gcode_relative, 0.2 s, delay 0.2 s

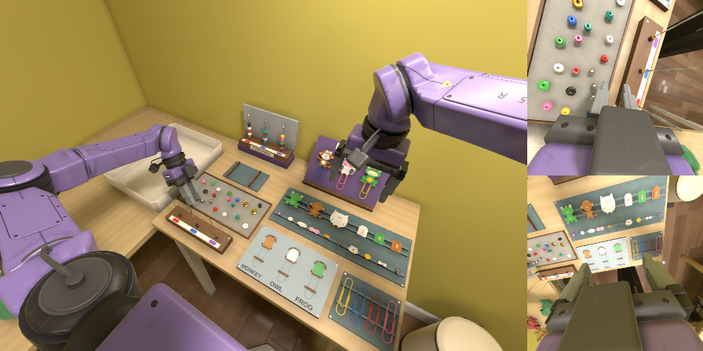R 488 39 286, 0 0 -100, 0 -100 0, 94. L 382 474 49, -17 -48 -86, -95 -13 27, 25. Base. Camera 118 42 653, 57 36 -74, 53 -85 0

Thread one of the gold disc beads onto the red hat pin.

T2 G91 G1 X8.9 Y-12.0 Z-2.3 A4.6 B2.6 C6.5 S24.7
